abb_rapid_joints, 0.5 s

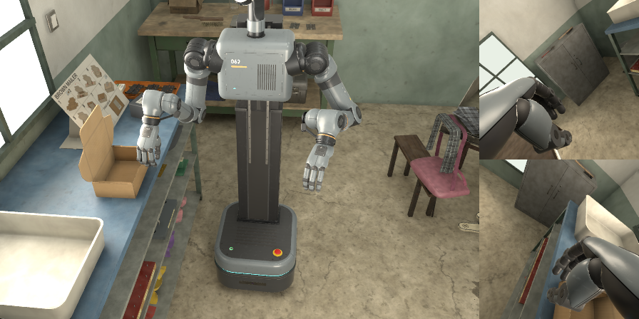R joints -14 9 9 144 10 -100 7, 383 -344 990, -10 1 -99, 98 -18 -10, 22, tips 17 28 124, 25 66 125, 6 66 125, -14 66 121. L joints -7 33 -9 139 23 -72 16, 490 228 1015, 20 -6 -98, -94 25 -21, 29, tips 16 -24 124, 26 -69 124, 6 -70 124, -15 -70 121. Torso joints 727. Base. Camera 1625 159 1981, -78 -12 -61, -13 99 -2
T_ROB_R: MoveAbsJ [-13.7,9.0,8.8,143.8,9.5,-100.3,7.2], vmax, fine, tool0;
T_ROB_R: g_MoveTo 22.3;
T_ROB_R: Set_thumb [16.7,27.6,123.7];
T_ROB_R: Set_index [25.3,66.4,124.7];
T_ROB_R: Set_middle [5.6,66.4,124.7];
T_ROB_R: Set_ring [-14.3,66.4,120.9];
T_ROB_L: MoveAbsJ [-7.4,32.6,-8.7,138.8,22.6,-72.2,15.6], vmax, fine, tool0;
T_ROB_L: g_MoveTo 29.0;
T_ROB_L: Set_thumb [16.3,-24.0,123.9];
T_ROB_L: Set_index [25.6,-69.4,124.5];
T_ROB_L: Set_middle [5.6,-69.6,124.1];
T_ROB_L: Set_ring [-14.6,-69.8,121.1];
Set_torso [727.2];
Set_base [0.0,0.0,0.0];

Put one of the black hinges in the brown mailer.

T_ROB_R: MoveAbsJ [-13.5,8.2,9.1,143.8,9.1,-100.5,6.4], vmax, fine, tool0;
T_ROB_R: g_MoveTo 22.5;
T_ROB_R: Set_thumb [16.7,27.3,123.8];
T_ROB_R: Set_index [25.0,66.6,124.8];
T_ROB_R: Set_middle [5.6,66.5,124.8];
T_ROB_R: Set_ring [-14.7,66.3,121.0];
T_ROB_L: MoveAbsJ [-7.4,32.6,-8.8,138.8,22.4,-72.1,15.6], vmax, fine, tool0;
T_ROB_L: g_MoveTo 29.5;
T_ROB_L: Set_thumb [15.6,-23.8,123.5];
T_ROB_L: Set_index [26.0,-69.8,124.5];
T_ROB_L: Set_middle [5.6,-69.6,124.2];
T_ROB_L: Set_ring [-15.0,-69.7,121.1];
Set_base [0.0,0.0,-15.6];
